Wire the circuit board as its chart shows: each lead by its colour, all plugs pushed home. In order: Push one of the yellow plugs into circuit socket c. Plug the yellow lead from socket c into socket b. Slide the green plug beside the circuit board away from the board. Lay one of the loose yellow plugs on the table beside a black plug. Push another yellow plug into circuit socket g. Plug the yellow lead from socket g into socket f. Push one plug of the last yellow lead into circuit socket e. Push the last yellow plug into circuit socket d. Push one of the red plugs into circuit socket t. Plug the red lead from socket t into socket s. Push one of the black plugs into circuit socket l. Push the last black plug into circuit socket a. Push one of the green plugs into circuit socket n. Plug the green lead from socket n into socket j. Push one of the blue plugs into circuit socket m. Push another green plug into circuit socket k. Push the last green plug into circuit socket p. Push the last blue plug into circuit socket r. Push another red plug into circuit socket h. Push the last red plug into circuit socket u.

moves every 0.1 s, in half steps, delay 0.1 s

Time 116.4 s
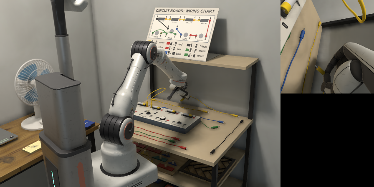C520 R563671703556574538453491588000t524555655i527571656m509564590r486560580l469559573e496569575

R485452416500494506500t502512494m500500501r500500501l501500501
R486456412497492503500i502489493
R486458409496492502500t502513494m500500501
R487460407496492502500t501514493i501488492
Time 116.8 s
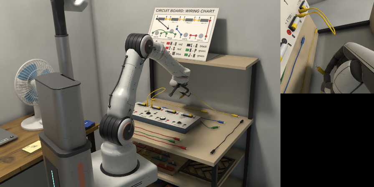C520 R560661685553574542449488585000t525555655i531571657m509564591r486560581l469559573e491559560

R490460407496492502500
R497464408494494500500t503514493i498488492
R506468405496494499500i501486491m500500499r500500499
R513472405496496499500t505515493r500501499l500500499
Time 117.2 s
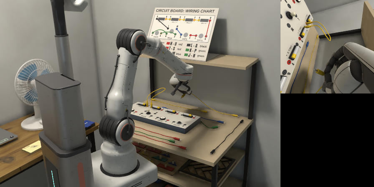C520 R559652663551574544444489582000t520557655i527571656m509563591r486560581l469559573e483554547

R518476405494498498500t506515492
R523478406494498498500t506516492i503486490r500501499
R527480407494498498500m500500499
R533484407491500498500l501501500
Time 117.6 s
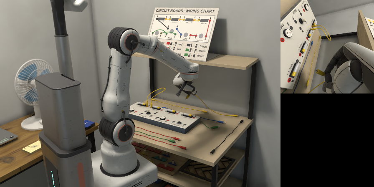C520 R562647645551574544442492581000t521557655i527571657m509564590r486561580l469559573e477552538

R534490408491502498500
R535494407491502498500
R538500406491502498500
R537506408490502499500
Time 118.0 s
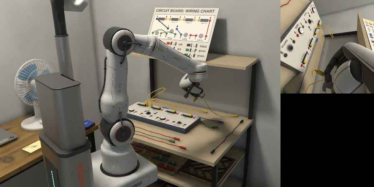C520 R571645622553574540442497582000t521557655i527571657m509563589r486561580l469560572e474551534

R533516410489500501500
R527526410489500504500
R519542413488498505500
R508554417489498506500
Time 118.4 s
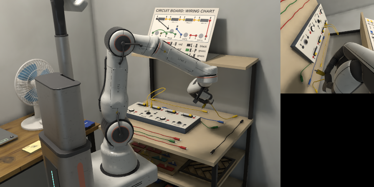C520 R576650605552577537442500581000t521557655i527571657m509563589r486561580l469560572e477551533

R499564425488498508500
R491570431488496508500
R487574439489494509500
R484578444490494512500
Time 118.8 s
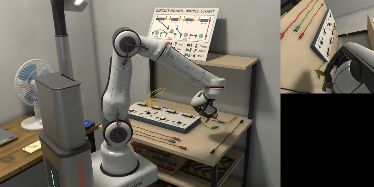C520 R575664589546582533439502579000t521557655i527571657m509563589r486561580l469560572e484553533

R482584450490494512500
R483584459491494511500
R484574470492494512500
R485564477494494510500
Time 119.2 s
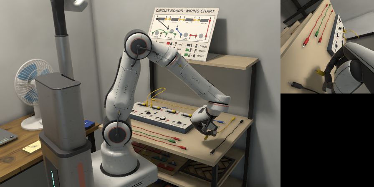C520 R571682579537588531435501576000t521557655i527571657m509563589r486561580l469560572e497556533

R487548484495496506500
R491532489496498505500
R494514495
hold
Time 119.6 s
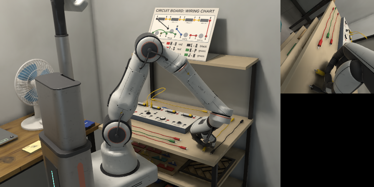C520 R569692576532590529433500574000t521557655i527571657m509563589r486561580l469560572e503559533

Rt506515492
Rt505512494i502488492m500500501
Rt505513494r500499500l500499501
Rt505512494
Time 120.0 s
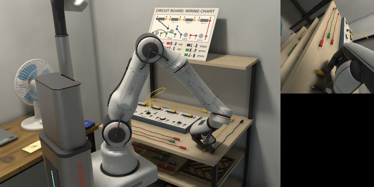C520 R569692576532590529433500574000t521557655i528571657m509563590r486561580l469560572e502558533

R500500500t504509495i501491494m500500502r500499501l501499501
Rt504506497i500494496m500499503r500499502l501499502
Rt504504498i501495497m500499505r500499504l501499504
Rm500499506r500499505l501499504
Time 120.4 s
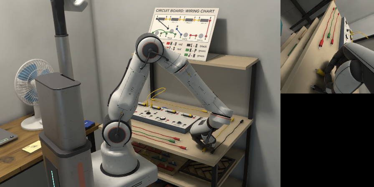C520 R569692576532590529433500574000t521556655i527571657m509563592r486560582l469558574e503558533

Rt504505498m500500505r500499504l501499504
Rm500500503r500499503
Ri501496497m500500502
Rt504501498i500501498m500500503r500499502l500500502
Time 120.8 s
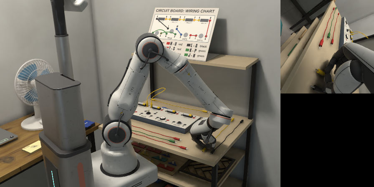C520 R569692576532590529433500574000t521556655i528571657m509562598r486558587l470557579e503558533

Rt503495500i498510500m499500505r500500503l500500502
Rt502490501i497515500m499500506l500500502
Rt501490501i498514501m500500503r500500503l500500502
Rt500494500m500500502r499500503l500500502
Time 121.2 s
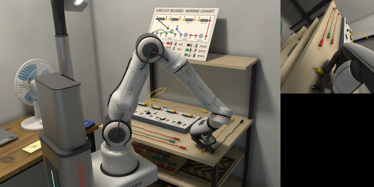C520 R569692576532590529433500574004t524548655i525585656m509562604r486558590l469557582e503558533

Rm500500501l500500502
Rr500499502
Rl501499501
Rl501499501
hold
R497488500
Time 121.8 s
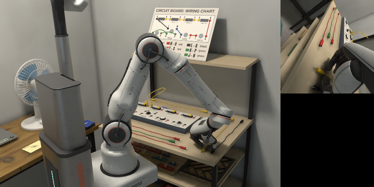C520 R569692576532590529433500574008t524546655i525588657m509562605r486557594l470556584e503558533

R497476500
R498468499
R498468499
R497470497
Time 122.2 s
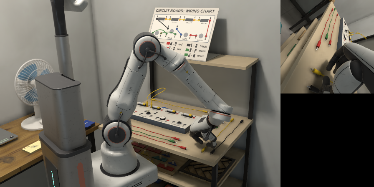C520 R569686576532590529433500574008t524546655i525588657m509562605r486557594l470555584e498557533

R495478496
R497488497
R498496499
hold
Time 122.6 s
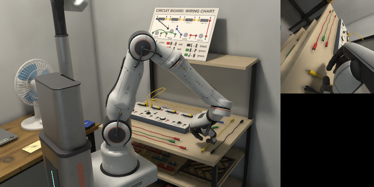C520 R568683576532590529433500574008t524546655i525588657m509562605r486557594l470555584e496556532

hold
R505480512500514503500t500497500i499503500
R512460529500528506500t500492500i499508500
R516448540501538508500t499490501i498509500
R518444547502544510500t500493500
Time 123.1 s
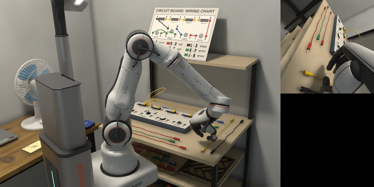C520 R570678580533591524444498583016t524541655i525593657m509562605r486557594l470555584e490554533

R518446553505546510500
R521452558508548509500i500501500
R523466562509548511500
R522474566509548511500
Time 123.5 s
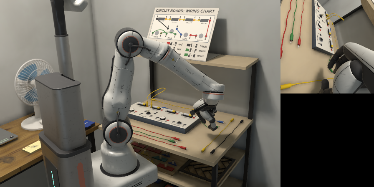C520 R576667593531594514482491598023t524535655i524598657m509562605r486557594l470555584e482552534

R522484566511546509500
R522490566511546509500
R521496568512546510500
R518498568513546509500
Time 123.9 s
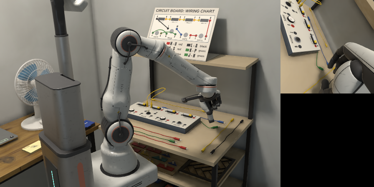C520 R580665606527596510513486598023t524536655i524598657m509562605r486557594l470555584e481552536

R518498568513548509500
R516498567513546509500
R515500566513546509500
R513498564516546509500
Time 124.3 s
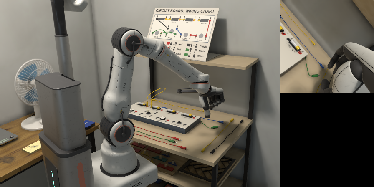C520 R584665623521597511552479583023t524536655i524598657m509562605r486557594l470555584e483553541

R512498563516546509500
R510496559515546507500
R509494560515546507500
R509490560516546506500
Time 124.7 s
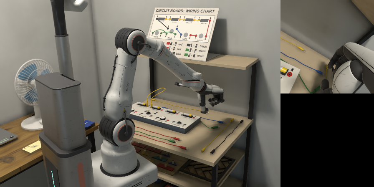C520 R586666635519597515576476561023t524536655i524598657m509562605r486557594l470555584e486555548

R507490559517546504500
R506492558517544504500
R501498557517544504500
R500500555517546504500
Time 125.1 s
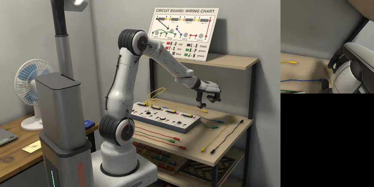C520 R588665648519596521593475528023t524536655i524598657m509562605r486557594l470555584e488557557

R498502554517546502500
R497506550517546502500
R495514546517544502500
R493518544518544500500
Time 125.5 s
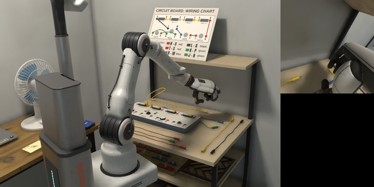C520 R588666660525593527597477491023t524536655i524598657m509562605r486557594l470555584e491563569

R493524542518546500500
R492528540518546500500
R491534535517546499500
R490534531517546499500
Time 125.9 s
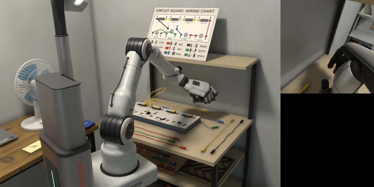C520 R587671670534589529587481455023t524536655i524598657m509562605r486557594l470555584e493573583

R488534529517546499500
R488532526516544500500
R489528522517544502500
R489526522517544502500
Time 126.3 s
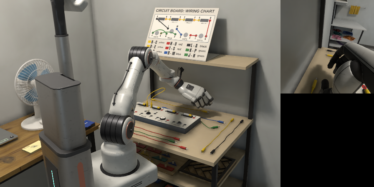C520 R585678676544586527566489426023t524536655i524598657m509562605r486557594l470555584e494586596

R485526521517544502500
R483524517516538500500
R488514511511522499500
hold
